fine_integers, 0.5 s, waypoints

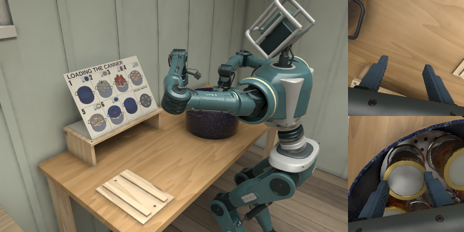R 293 -7 151, 0 0 -100, 86 51 0, 58. L 377 257 258, 0 0 -100, -23 97 0, 58. Base. Camera -333 1158 765, 56 -69 -45, -77 -64 1
29292,-669,15102,-15584,-27263,1,5807,37671,25746,25847,3638,-31201,-31,5793,0,0,0

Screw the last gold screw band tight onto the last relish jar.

29424,-651,15502,-15618,-27264,-36,5808,37831,25592,25956,4164,-30988,45,5793,4,-27,0
